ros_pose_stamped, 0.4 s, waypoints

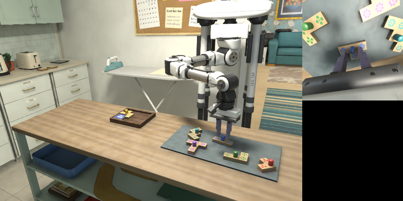R 733 24 56, -1 0 -100, -34 -94 0, 30. Base. Camera 1597 47 518, -87 -34 -34, -35 94 -5
pose: {position: {x: 0.7326, y: 0.0240, z: 0.0560}, orientation: {x: 0.985, y: -0.174, z: -0.004, w: 0.000}}
gripper: {position: 0.0297}
base: {forward: 0.0000, left: 0.0000, turn_left: 0.000}

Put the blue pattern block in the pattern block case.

pose: {position: {x: 0.7322, y: 0.0245, z: 0.0384}, orientation: {x: 0.985, y: -0.174, z: -0.001, w: 0.004}}
gripper: {position: 0.0000}
base: {forward: -0.0001, left: -0.0001, turn_left: 0.000}
